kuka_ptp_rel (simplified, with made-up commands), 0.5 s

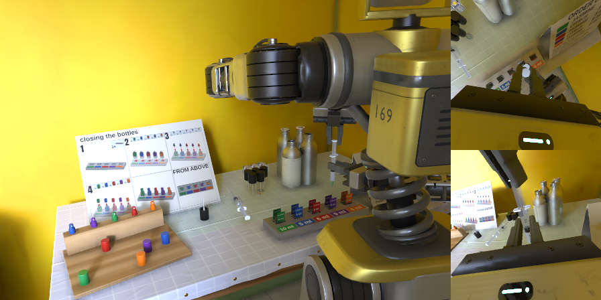R joints -4 35 -55 115 -83 -33 101, 380 -44 915, 89 45 -2, 45 -89 0, 15. L joints 82 15 -90 113 -117 84 -109, 385 -41 993, 31 -17 -94, -47 -88 0, 16. Torso joints 474. Base. Camera -532 367 1293, 94 -9 -31, -11 -99 -4

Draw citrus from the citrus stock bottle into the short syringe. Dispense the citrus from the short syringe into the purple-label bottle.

R: GRIP(0.0)
L: PTP_REL {A1 -0.39, A2 0.00, A3 -0.49, A4 -0.12, A5 -0.58, A6 -0.41, A7 0.08}
L: GRIP(8.7)
